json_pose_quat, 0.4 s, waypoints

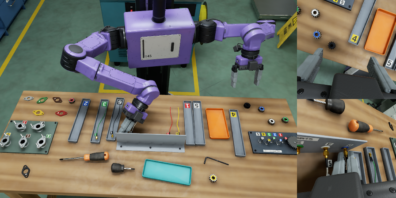R 533 -217 40, 55 -61 -57, -12 -74 66, 8. L 419 331 154, 37 0 -93, 0 -100 0, 94. Base. Camera 1093 -171 950, -62 7 -78, 12 99 0
{"right": {"position": [0.533, -0.217, 0.040], "rotation": [0.358, 0.885, 0.049, 0.293], "gripper": 0.008}, "left": {"position": [0.419, 0.331, 0.154], "rotation": [0.000, -0.982, -0.001, -0.190], "gripper": 0.094}, "base": [0.000, 0.000, 0.000]}

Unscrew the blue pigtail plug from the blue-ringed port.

{"right": {"position": [0.535, -0.218, 0.039], "rotation": [0.374, 0.880, 0.058, 0.288], "gripper": 0.020}}
